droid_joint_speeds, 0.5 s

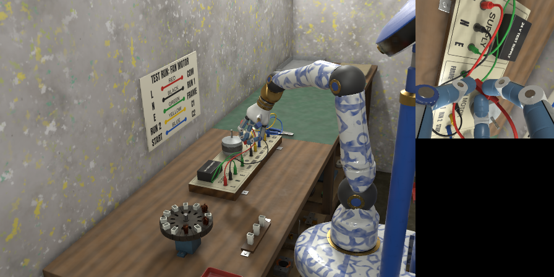R joints -6 4 -40 106 27 51 -36, 492 -187 183, 47 5 -88, 87 -20 45, 11, tips 0 -21 147, 10 0 143, -10 1 143. Torso joints 404. Base. Camera -85 1209 866, 42 -81 -41, -90 -44 -6

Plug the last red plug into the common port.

[0.55, 0.50, -0.01, 0.12, 1.47, -0.08, -1.91, 0.95, 0.000, 0.000, 0.000, 0.000, 0.000, 0.000, 0.000, 0.000, 0.000, 0.000, 0.000, 0.000, 0.000]
